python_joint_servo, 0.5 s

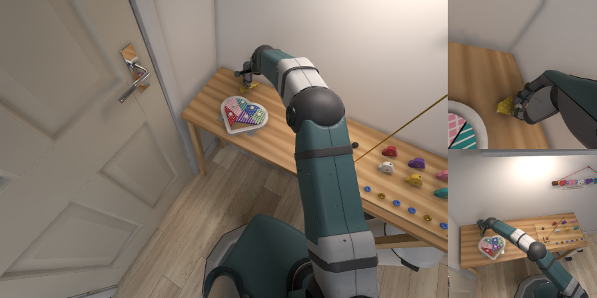R joints -44 60 58 28 0, 590 525 29, -4 -3 -100, 72 69 -5, 8, tips 15 34 124, 24 55 126, 6 58 125. Torso joints 487. Camera -8 211 689, 37 28 -89, 59 -80 0
arm.servo_j([-0.761, 1.047, 1.015, 0.485, 0.003])
arm.gripper.move(0.008)
arm.move_thumb(0.015, 0.034, 0.124)
arm.move_index(0.024, 0.055, 0.126)
arm.move_middle(0.006, 0.058, 0.125)
torso.move(0.487)

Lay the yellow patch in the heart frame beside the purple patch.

arm.servo_j([-0.795, 1.002, 0.997, 0.611, 0.397])
arm.gripper.move(0.000)
arm.move_thumb(0.015, 0.039, 0.123)
arm.move_index(0.024, 0.053, 0.125)
arm.move_middle(0.006, 0.055, 0.124)
